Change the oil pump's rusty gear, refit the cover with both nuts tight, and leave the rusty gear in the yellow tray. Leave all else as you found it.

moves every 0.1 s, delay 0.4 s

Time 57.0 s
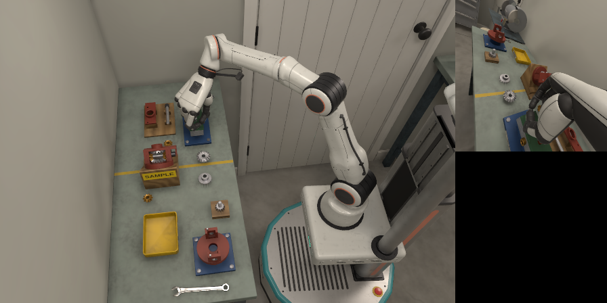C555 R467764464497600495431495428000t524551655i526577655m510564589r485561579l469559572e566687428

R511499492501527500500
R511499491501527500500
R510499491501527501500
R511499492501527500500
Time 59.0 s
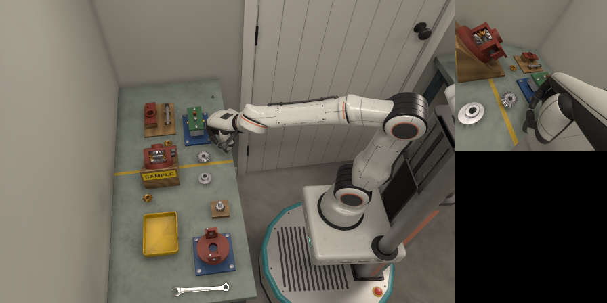C555 R485777450496600503439495579000t525552655i526577656m510564589r485561579l469559572e604677399

R504517498500508499500
R502511499500503499500
R501505500
hold
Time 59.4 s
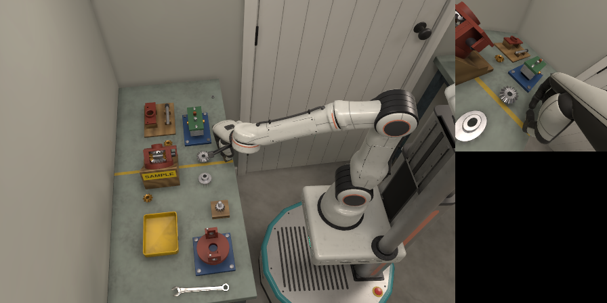C555 R488785448497600505468494594000t525552655i526577656m510564589r485561579l469559572e597677401

hold
R501502500
R501501500
R501501500500500499500
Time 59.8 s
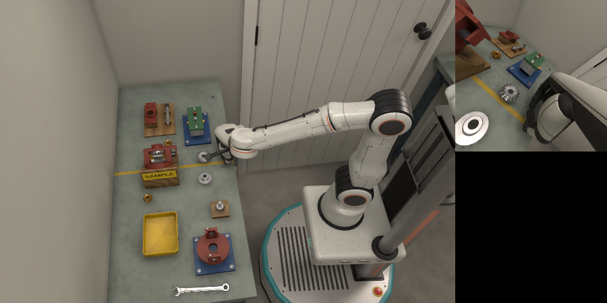C555 R488787448497600505470494595000t525552654i526578656m510564589r485561579l469559572e595677401

hold
hold
Rt501504498i500498500
Rt500500499i500499500
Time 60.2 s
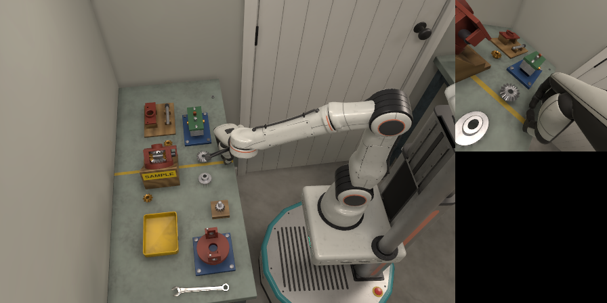C555 R488787448498600505470495595000t525552654i526578656m510564589r485561579l469559572e595677401

R501501500t500499500i500501500
Rt500498500i500502500
Rt500498500i500503500
R501499500t500497500i500503500
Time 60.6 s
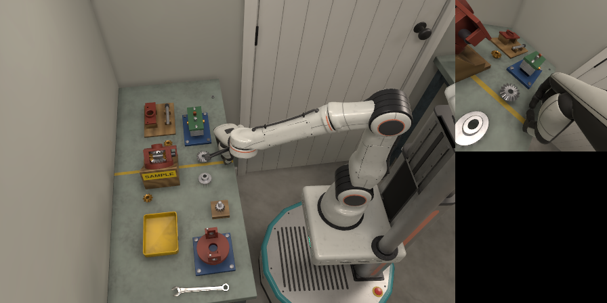C555 R488787448498600505470495595000t525552654i526579656m510564589r485561579l469559572e595677401

R500490500t500494500i499507500m500499506r500498505l501498503
R499480502500498500500t500496500m500499508l501496505
R495473507500491500500m499500508r500497509l501498507
R490471513499484500500m499500508r500499506l501499504
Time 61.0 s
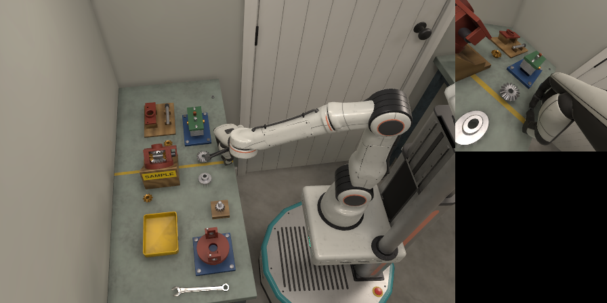C555 R489787448498600505470495595002t525549654i526582656m510564589r485561579l469559572e595677401

R487472515499481500500m500499507r500500505l501500503
R486472516499479500500m500499505r500500503l501500502
R486472517499478500500r500500503l500500502
R486471518500478500500m500500502r500500503l500500503
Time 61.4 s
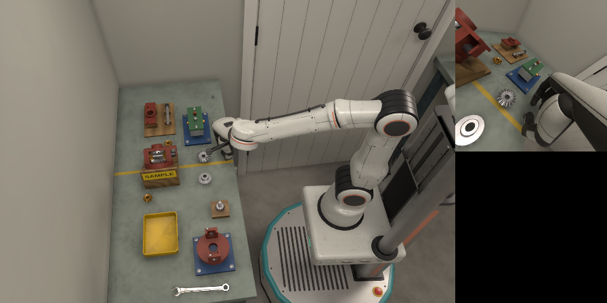C555 R486777450498600504458495591009t525545654i525588656m509563599r486558588l469556580e600677400

R486472517500479501500r500499502
R487474515499481501500l501500502
R490480513499485501500r500499501
R493487509500490501500
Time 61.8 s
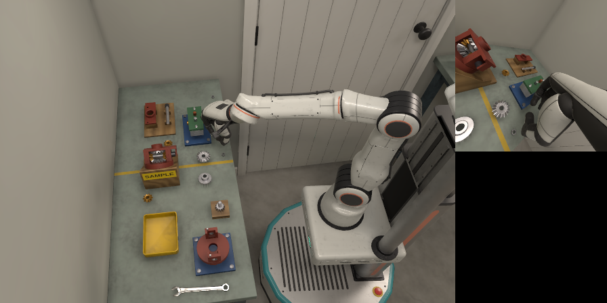C555 R480765458499600503431497573008t525545654i525588656m509562604r486558592l469556583e601677399

R497493504500495501500
hold
hold
hold
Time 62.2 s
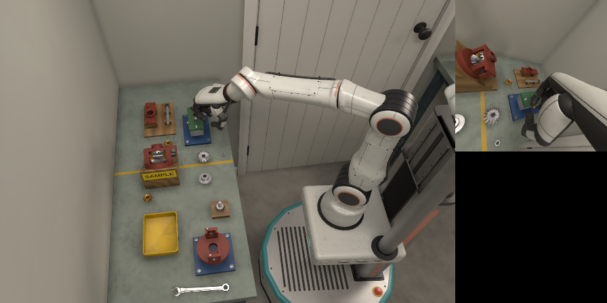C555 R476757463498600501417498555008t525545654i525588656m509562605r486557594l470556584e598677400

Rt500499502i499502503m500500501
Rt500489512i498514514m499499513
Rt499472521i501535522m497518547
Rt501454519i507549516m496558566
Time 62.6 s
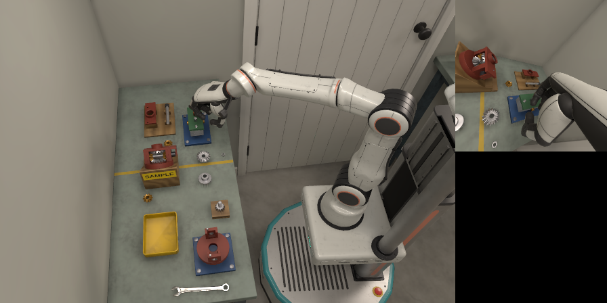C555 R475756463498600501416498554009t525545654i525588656m509562605r486557594l470556584e597677400

Rt499458509i506538504m498575552
Rt497471500i507516499m503557520
Ri505507498m504530501
Rt498494498m502516499
Rt499497499
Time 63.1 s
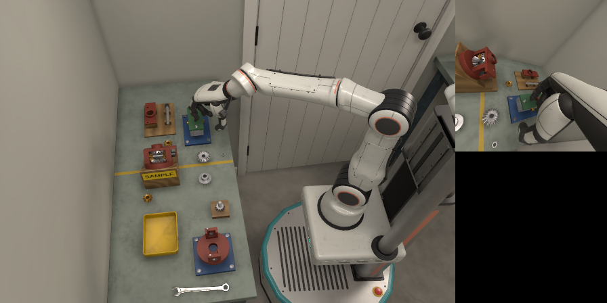C555 R475756463498600501416498554092t525505678i528637680m505600670r486557594l470556584e597677400

R500500501500499500500t499506501i500497500m500495500
R497500504500495500500t500512501i500491501m500488500
R493500508500489500500t500516501i500487500m500488500
R490501512500484500500t500512500i500488500m500488500
